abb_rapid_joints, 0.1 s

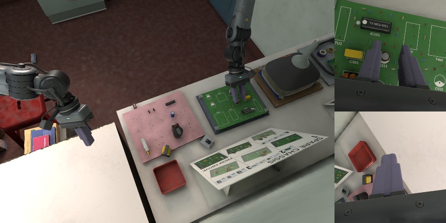R joints -11 66 -36 136 -6 -65 -63, 359 -274 274, 59 -6 -80, -56 -75 -36, 0. L joints 44 58 -109 85 13 -19 -95, 456 365 80, 62 -14 -77, -21 -98 0, 28. Torso joints 613. Base. Camera 697 -187 970, -37 24 -90, 55 84 0
T_ROB_R: MoveAbsJ [-11.1,66.1,-36.4,136.1,-5.7,-64.9,-62.6], vmax, fine, tool0;
T_ROB_R: g_MoveTo 0.0;
T_ROB_L: MoveAbsJ [44.5,58.4,-109.5,85.3,12.7,-18.9,-94.9], vmax, fine, tool0;
T_ROB_L: g_MoveTo 28.4;
Set_torso [612.6];
Set_base [0.0,0.0,0.0];

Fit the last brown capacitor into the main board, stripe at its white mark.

T_ROB_R: MoveAbsJ [-11.1,66.1,-36.4,136.1,-5.8,-64.9,-62.5], vmax, fine, tool0;
T_ROB_R: g_MoveTo 0.3;
T_ROB_L: MoveAbsJ [44.3,59.7,-109.4,93.8,12.7,-26.0,-96.9], vmax, fine, tool0;
